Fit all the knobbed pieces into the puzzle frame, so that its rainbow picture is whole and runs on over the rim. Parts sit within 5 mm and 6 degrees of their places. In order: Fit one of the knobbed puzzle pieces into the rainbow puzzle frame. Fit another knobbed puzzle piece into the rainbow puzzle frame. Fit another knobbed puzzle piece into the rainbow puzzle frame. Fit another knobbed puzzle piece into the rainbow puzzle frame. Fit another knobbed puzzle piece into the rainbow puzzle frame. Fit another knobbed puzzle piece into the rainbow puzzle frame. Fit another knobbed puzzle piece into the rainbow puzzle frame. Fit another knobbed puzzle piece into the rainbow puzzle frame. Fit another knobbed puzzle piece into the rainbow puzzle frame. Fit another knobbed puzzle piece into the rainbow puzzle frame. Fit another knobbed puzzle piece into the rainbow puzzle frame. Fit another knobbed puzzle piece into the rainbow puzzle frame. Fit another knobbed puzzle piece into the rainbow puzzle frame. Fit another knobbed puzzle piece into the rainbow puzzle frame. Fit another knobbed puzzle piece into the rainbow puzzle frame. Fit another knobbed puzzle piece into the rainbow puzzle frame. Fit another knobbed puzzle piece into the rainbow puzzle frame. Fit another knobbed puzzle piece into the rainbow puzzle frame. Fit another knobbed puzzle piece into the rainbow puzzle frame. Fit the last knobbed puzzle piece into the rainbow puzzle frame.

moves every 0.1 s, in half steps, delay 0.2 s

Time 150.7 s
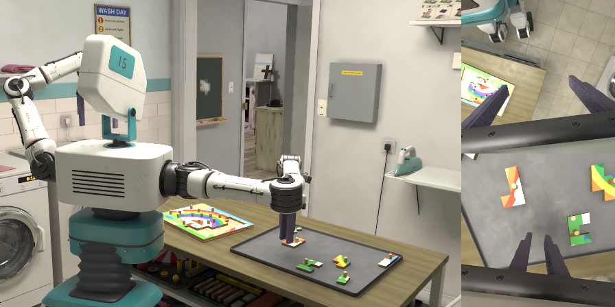C512 R556655635499600501549501413026e542592562 L380572706500600500403500526128e322537670

R575502427499496497500e478506470
R577500427e483504478
R577502426498498499500
R577504426500496500500
R571508430
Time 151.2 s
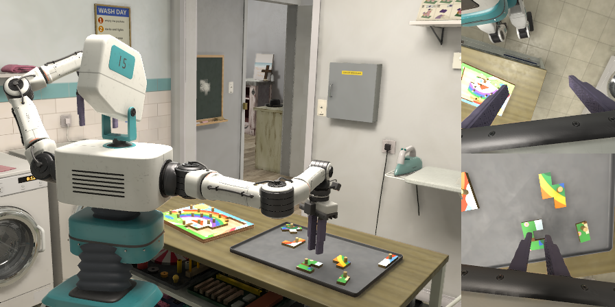C512 R577655614500600500552500415026e535592552 L380572706500600500403500526128e322537670

R564514437499498497500
R549520453499498497500e500506500
R531524471
R516518487
R506508496
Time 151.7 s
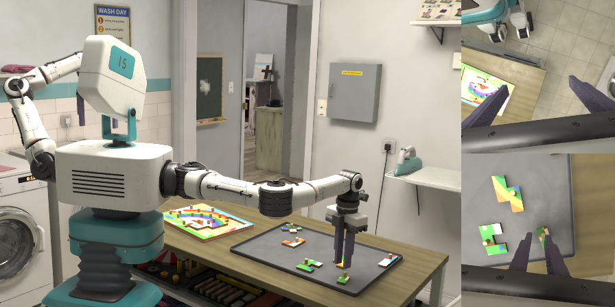C512 R593659598499600501554501416026e534592551 L380572706500600500403500526128e322537670

R500502500
hold
hold
R500516500
R499532497
